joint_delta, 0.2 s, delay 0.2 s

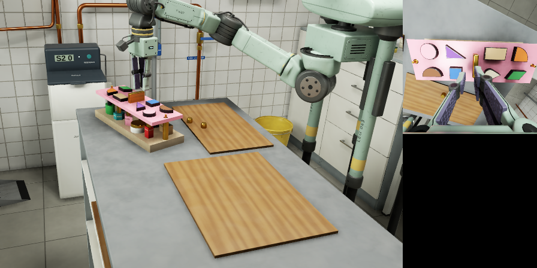R joints 51 111 -79 75 -72 105 5, 781 -107 153, 0 0 -100, 38 -92 0, 18. Torso joints 578. Base. Camera 1038 1103 545, -32 -85 -41, -94 33 5

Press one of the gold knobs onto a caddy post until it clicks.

R598497575686543507447512
